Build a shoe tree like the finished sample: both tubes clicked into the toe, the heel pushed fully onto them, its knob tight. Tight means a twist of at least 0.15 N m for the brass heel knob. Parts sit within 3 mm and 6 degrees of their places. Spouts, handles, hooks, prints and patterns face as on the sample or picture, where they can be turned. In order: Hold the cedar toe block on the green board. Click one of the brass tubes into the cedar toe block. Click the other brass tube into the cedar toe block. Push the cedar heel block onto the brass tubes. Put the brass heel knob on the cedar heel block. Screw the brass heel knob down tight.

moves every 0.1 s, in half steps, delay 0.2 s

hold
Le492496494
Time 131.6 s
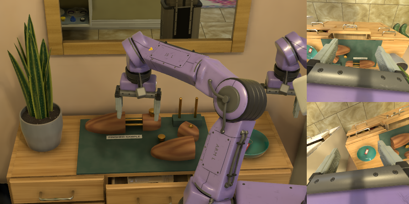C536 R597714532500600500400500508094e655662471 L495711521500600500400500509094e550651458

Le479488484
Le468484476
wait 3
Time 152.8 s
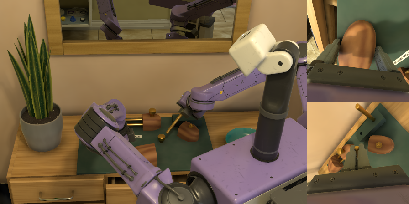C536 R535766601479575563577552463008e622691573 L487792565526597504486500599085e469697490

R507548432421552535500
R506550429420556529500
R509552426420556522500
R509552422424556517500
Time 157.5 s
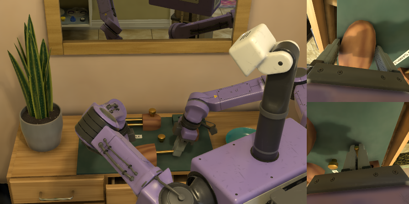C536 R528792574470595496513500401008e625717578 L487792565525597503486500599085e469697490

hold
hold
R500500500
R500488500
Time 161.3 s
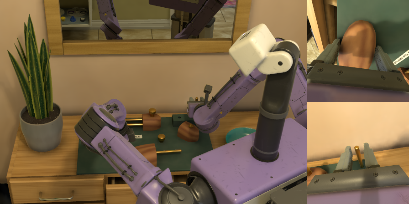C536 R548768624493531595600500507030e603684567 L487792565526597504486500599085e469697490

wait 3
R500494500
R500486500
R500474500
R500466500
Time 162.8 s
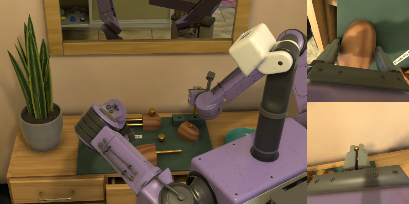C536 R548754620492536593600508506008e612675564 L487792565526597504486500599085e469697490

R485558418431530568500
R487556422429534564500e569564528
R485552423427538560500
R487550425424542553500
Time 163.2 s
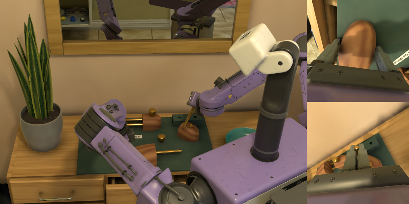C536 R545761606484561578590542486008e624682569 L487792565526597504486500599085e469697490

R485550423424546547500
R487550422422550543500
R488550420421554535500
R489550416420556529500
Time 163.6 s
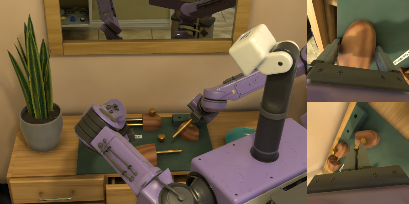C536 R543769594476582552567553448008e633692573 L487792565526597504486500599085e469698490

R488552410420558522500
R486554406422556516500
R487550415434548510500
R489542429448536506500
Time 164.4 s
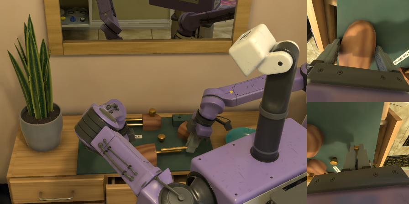C536 R539784569470595498515502401008e637709576 L487792565526597503486500599085e469697490

hold
R499514502
R499526502
R497538500
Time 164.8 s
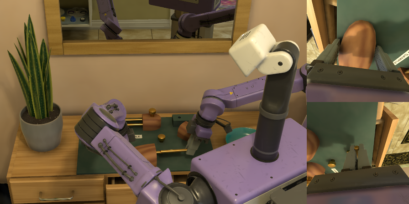C536 R539784568470595496513500401008e637710576 L487792565526597504486500599085e469698490

R497538500
R494530501
R493520500
R488510499
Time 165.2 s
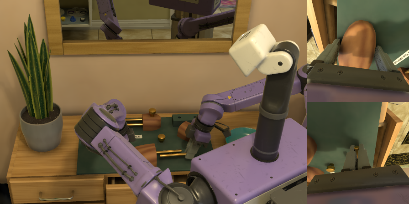C536 R538790568470595495513500401008e635712577 L487792565526597504486500599085e469697490

R485504496
R481500498
R480500497
R480500497
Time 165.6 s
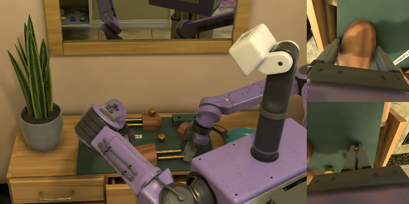C536 R537792567470595496513500401008e633713577 L487792565526597503486500599085e469698490

R481500495
hold
hold
hold
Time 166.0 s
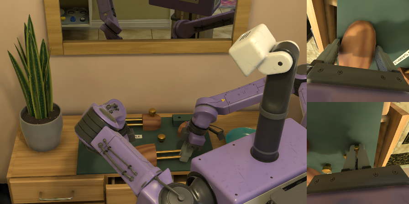C536 R533792567470595496513500401008e630713577 L487792565526597504486500599085e469697490

hold
R491500498
R482498497
R475498496
R474500498
R476500499
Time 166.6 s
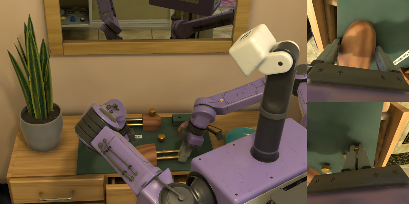C536 R532792567470595496513500401008e628714578 L487792565526597503486500599085e469698490

R478500499
R481500498502500501500
R480500497
hold
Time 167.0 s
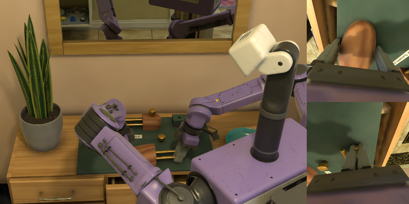C536 R528792566470595495513499401008e625714578 L486792565525597503486500599085e469697490

hold
R497500500
R506500502
R510500503
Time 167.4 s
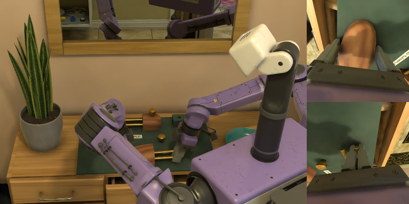C536 R527792566470595496513500401008e623714578 L485792564524597503487500599085e469697490

R513500503
hold
R504500501500500500500
hold
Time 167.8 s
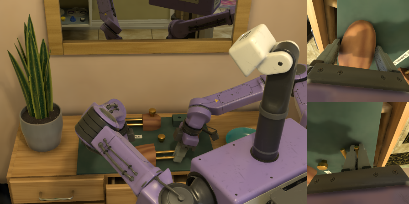C536 R528792566470595496513500401008e625714578 L487792565525597503486500599085e469697490

hold
hold
R502500501500500500511
hold
hold
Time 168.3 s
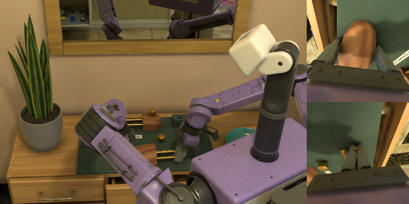C536 R529792566470595496514500401008e625714578 L487792565526597503486500599085e469697490

hold
R498488499
R500468500
R503450510504486498500
R511444528511464496500
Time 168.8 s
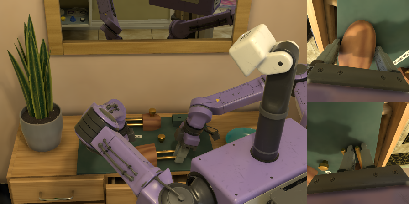C536 R529792567470595496514500401019e625714578 L487792565526597503486500599085e469697490

R516450545520438493510
R518466552524420491500
R518478552526408489509
R517486551526404489500
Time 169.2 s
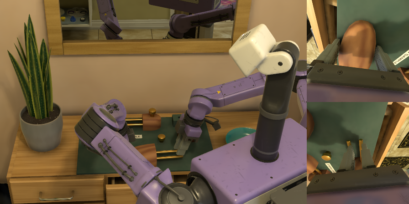C536 R530784570472596496529505404030e627709577 L487792565526597504486500599085e469697490

R516490548523404490508
R516494545521404489500
R514494544520402490507
R516496542518402489500
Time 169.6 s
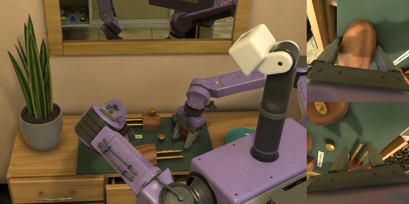C536 R533781578479598497572514432047e626705577 L487792565526597504486500599085e469697490

R516494545517402491507
R517494543514402488500
R516494545514402488507
R518494546513402487500
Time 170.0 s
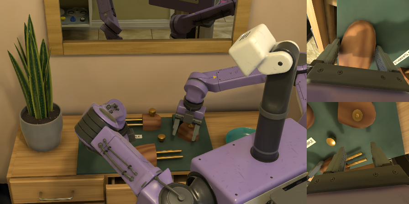C536 R536780585486599498597513481061e623702576 L487792565526597504486500599085e469697490

R518494549510402487508
R518492552507402488500
R518492552504412488503
R516492548504428491500
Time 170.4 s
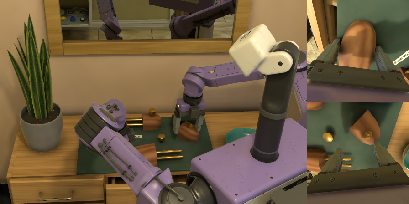C536 R538779593494600499593506535076e620700576 L487792565526597504486500599085e469697490

R512494537502450494500
hold
hold
hold
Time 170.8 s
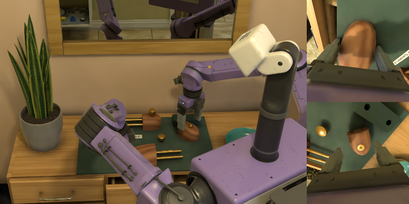C536 R541778601499600500570500572079e618699576 L487792565526597504486500599085e469697490

hold
R500516500
R500534500
R500558500
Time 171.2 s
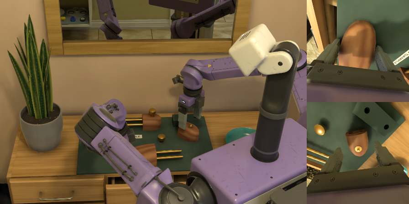C536 R541778602500600500566500575079e617699575 L487792565526597504486500599085e469697490

R500570500
R500568500
R500558500
R502536501
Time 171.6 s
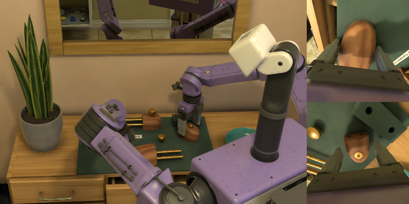C536 R541786602500600500566500575079e616702576 L487792565526597503486500599085e469697490

R500520500
hold
hold
hold
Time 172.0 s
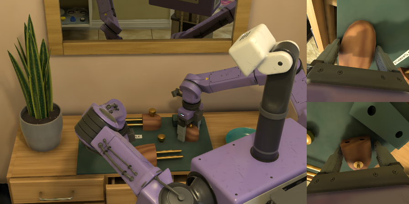C536 R541792602500600500566500575079e615706577 L487792565526597503486500599085e469697490

R501500498500498500460
R501500498500498500460
R500500500500500500460
R500500500500500500490
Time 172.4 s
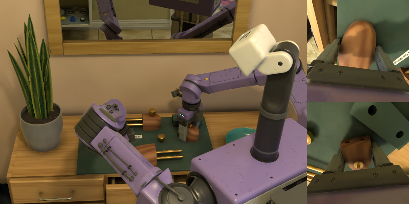C536 R541793602500600500566500575062e615706577 L487792565526597504486500599085e469697490

R500500500500500500490
R500500500500500500490
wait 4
R500494500
R501486498
R501468496500494500500
R503454487500486500500
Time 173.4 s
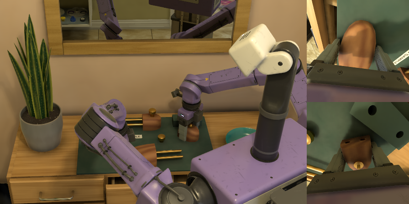C536 R541793602500600500566500575062e615706577 L487792565526597504486500599085e469697490

R503456460500464500500
R506470429500440500500
R509490409500422500500
R508502403498414499500
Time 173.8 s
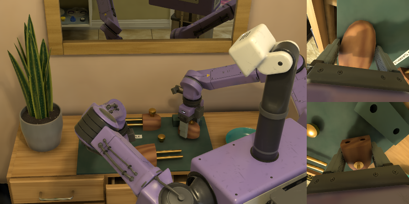C536 R541787600500600500561500579062e617703576 L487792565526597504486500599085e469697490

R508508403498414499500
R508512403498418499500
R507510415500434500500
R507508432500452500500
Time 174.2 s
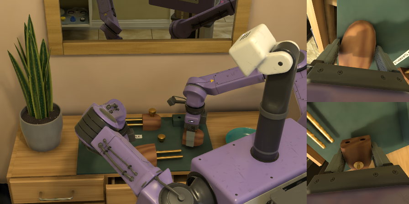C536 R543786585500600500520500598062e620700576 L487792565526597504486500599085e469698490

R503504460500474500500
hold
hold
hold
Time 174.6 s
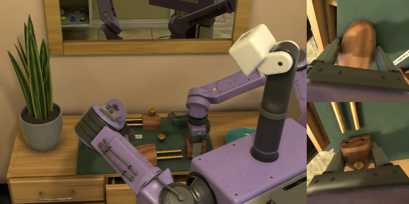C536 R544787573500600501488499599062e621698576 L487792565526597504486500599085e469698490

R500510500
R498520499
R497528498
R494526498
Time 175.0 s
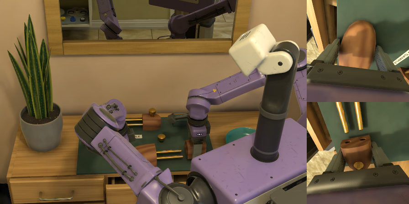C536 R544788572500600500487500599062e621698576 L487792565526597504486500599085e469697490

R493518500
R493510500
R490504500
R487502497
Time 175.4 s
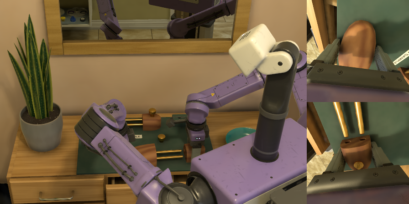C536 R543792572500600500487500599062e619700576 L487792565526597504486500599085e469697490

R484500498
R482500497
R481498498
R481498498
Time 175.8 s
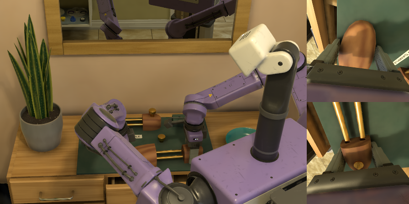C536 R541793572500600500487500599062e617701576 L487792565526597504486500599085e469697490

R484498498
hold
hold
hold
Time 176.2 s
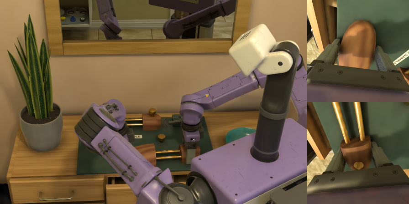C536 R539793572501600500487500599062e614701576 L486792565525597503486500599085e469697490

hold
R491500498
R484500498
R480500497
R475500496
R475498496
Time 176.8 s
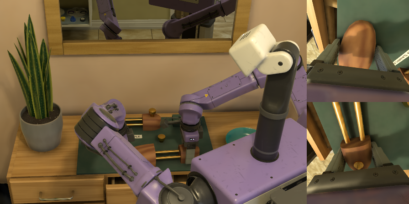C536 R538793571501600500487500599062e613701576 L486792565525597503486500599085e469697490

R475498496
R475498496
R472500497
R472500497
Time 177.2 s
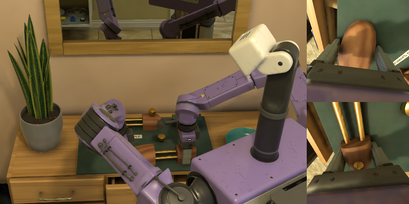C536 R535793571501600500487500599062e610702575 L486792565525597503486500599085e469697490

R475500496
R480500497
hold
hold
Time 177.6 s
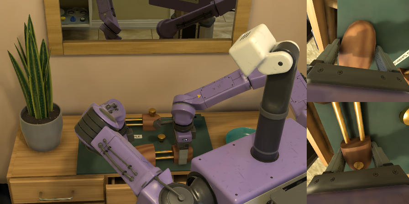C536 R532793571501600500487500599062e607702575 L486792564525597503486500599085e469697490

hold
R497498500
R504500501499500502513
R507500500
hold
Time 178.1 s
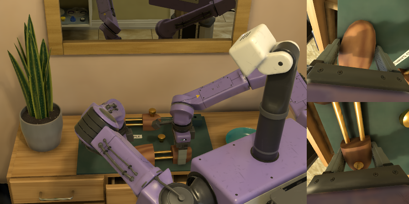C536 R531793570501600500487500599062e607702575 L485792564524597503486500599085e469697490

R504500501
R500496500
R500478500
R500454500500498500500
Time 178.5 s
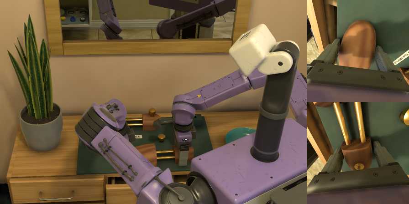C536 R532793571501600500487500599075e608702575 L487792565525597503486500599085e469697490

R498418503500484500500
R493394510500468500493
R478400529500442500500
R464426548500422500490
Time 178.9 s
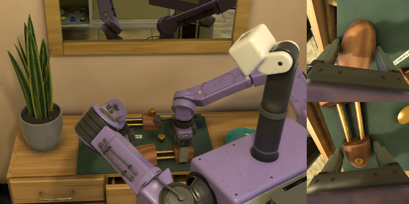C536 R532787571500600500485500599075e609699575 L487792565525597503486500599085e469697490

R453470565500408500500
R447502573500404500491
R445530576500404500500
R445542576500406500492
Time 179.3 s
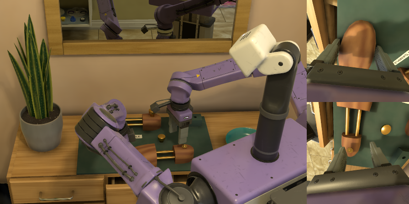C536 R527773577500600500450500587058e608694573 L487792565526597504486500599085e469697490

R451544568502422501500
R462538554502444501500
R476526535502468501500
hold
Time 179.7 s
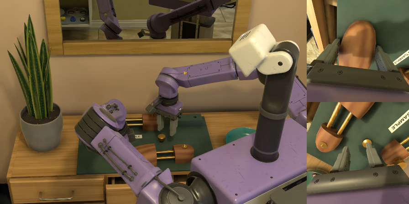C536 R519778589501600499414501551041e597700571 L487792565526597503486500599085e469697490

hold
hold
hold
R498520499
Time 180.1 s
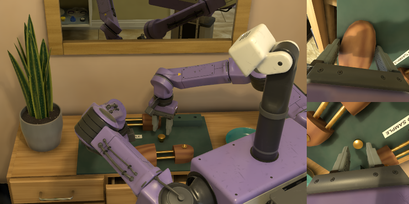C536 R516782593500600500408500538041e593703570 L487792565526597503486500599085e469697490

R498538499
R498556499
R500556500
R500540500
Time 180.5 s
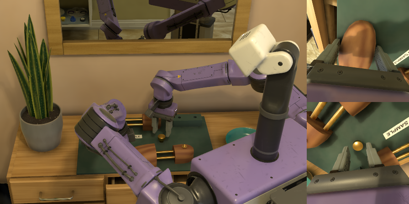C536 R515785593500600500408500538041e593705570 L487792565526597504486500599085e469697490

R501524498
hold
hold
hold
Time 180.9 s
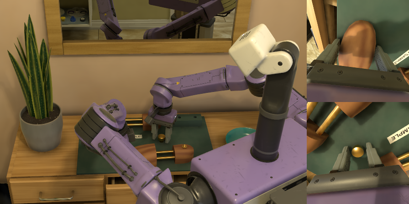C536 R515791593500600500408500538041e591709571 L487792565526597503486500599085e469697490

R500500500500500500460
hold
hold
hold
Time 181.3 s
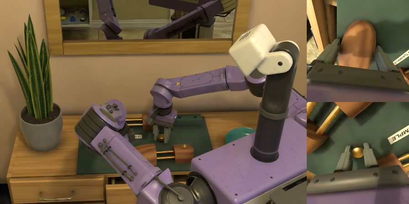C536 R515792593500600500408500538026e592709571 L487792565526597504486500599085e469697490

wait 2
R500494500
R500484500500498500500
R506462495500488500500
R513442487500474500500
R530432467500448500500
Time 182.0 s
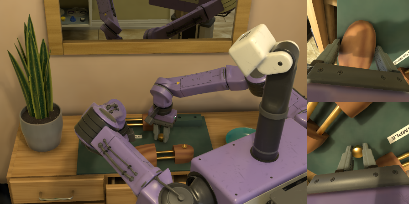C536 R515790593500600500407500538026e592709571 L487792565526597503486500599085e469697490

R544438448498424499500
R556448437498404499500
R558458434498396499500
R559462432498394499500
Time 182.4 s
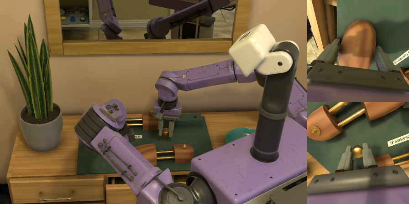C536 R520781588500600500400500510026e598701572 L487792565526597504486500599085e469697490

R561464431498398499500
R557468435498414499500
R550474445500434500500
R534482463500460500500
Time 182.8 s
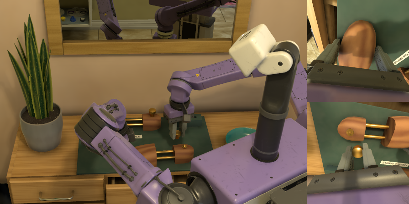C536 R530774577499600500411500454026e609694573 L487792565526597504486500599085e469698490

hold
hold
hold
hold
